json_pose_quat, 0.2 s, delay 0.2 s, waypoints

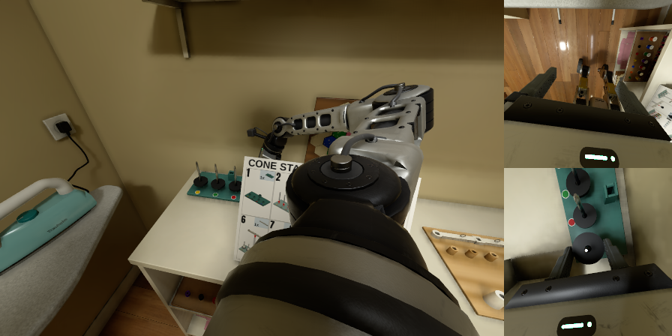R 293 -594 113, 41 10 -90, 23 -97 0, 56. L 339 148 309, 0 0 -100, 0 -100 0, 110. Base. Head -66 35. Camera 76 -80 535, 33 -74 -58, -91 -41 0
{"right": {"position": [0.293, -0.594, 0.113], "rotation": [0.026, -0.969, -0.114, -0.217], "gripper": 0.056}, "left": {"position": [0.339, 0.148, 0.309], "rotation": [0.000, -1.000, 0.000, 0.000], "gripper": 0.110}, "base": [0.000, 0.000, 0.000], "head": [-1.148, 0.619]}

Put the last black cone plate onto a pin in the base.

{"right": {"position": [0.293, -0.594, 0.077], "rotation": [0.025, -0.969, -0.114, -0.217], "gripper": 0.046}, "left": {"position": [0.339, 0.149, 0.309]}, "head": [-1.146, 0.619]}
